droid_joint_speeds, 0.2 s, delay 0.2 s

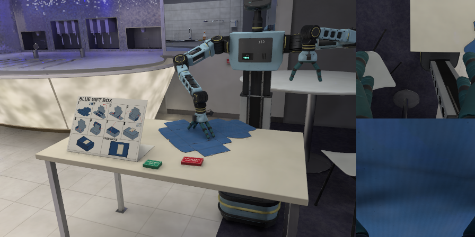R joints 61 51 -98 92 68 -61 -5, 431 -252 0, 0 0 -100, 59 81 -1, 112, tips 19 -91 115, 19 94 113, -19 93 114, -19 -95 113. L joints 109 77 -95 128 -78 98 -38, 363 278 332, 0 0 -100, 0 -100 0, 112, tips 19 66 131, 19 -66 131, -19 -66 131, -19 66 131. Torso joints 768. Base. Camera 1901 187 612, -88 -35 -32, -35 94 -4

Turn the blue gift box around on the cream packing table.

[0.06, -0.14, 0.12, -0.91, 0.46, 0.04, -0.70, 0.00, 0.000, 0.003, 0.007, 0.000, 0.005, -0.005, 0.000, 0.005, -0.004, 0.000, 0.000, 0.000, -0.01, 0.00, -0.01, 0.00, -0.01, -0.01, -0.01, 0.00, 0.000, 0.000, 0.000, 0.000, 0.000, 0.000, 0.000, 0.000, 0.000, 0.000, 0.000, 0.000, 0.004, 0.000, 0.000, 0.00]
